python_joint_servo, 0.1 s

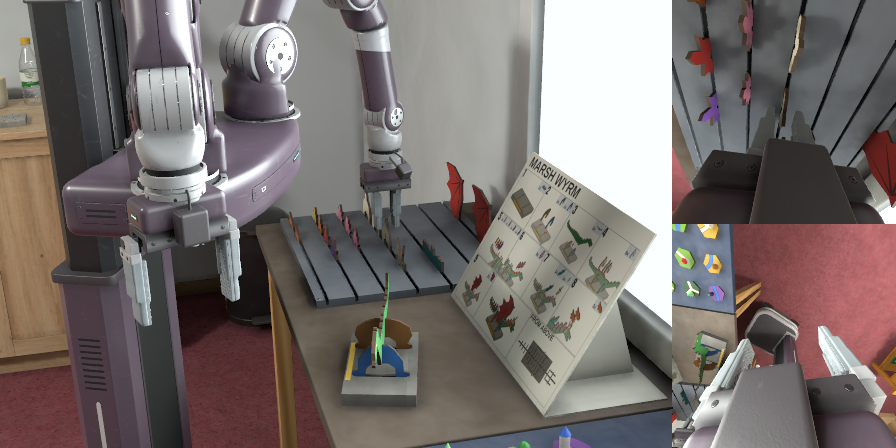R joints 67 8 14 130 0 27 -23, 165 -439 288, 0 0 -100, -71 -71 0, 94. L joints 58 26 71 72 1 11 56, 224 452 53, 0 0 -100, 91 42 1, 26. Torso joints 768. Base. Camera 553 -1306 719, -23 91 -35, 97 23 -4
right.servo_j([1.175, 0.144, 0.248, 2.270, 0.004, 0.477, -0.396])
right.gripper.move(0.094)
left.servo_j([1.016, 0.448, 1.241, 1.260, 0.012, 0.187, 0.971])
left.gripper.move(0.026)
torso.move(0.768)
base.move(0.000, 0.000, 0.000)

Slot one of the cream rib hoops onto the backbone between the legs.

left.servo_j([1.015, 0.445, 1.242, 1.263, 0.011, 0.186, 0.982])
left.gripper.move(0.000)
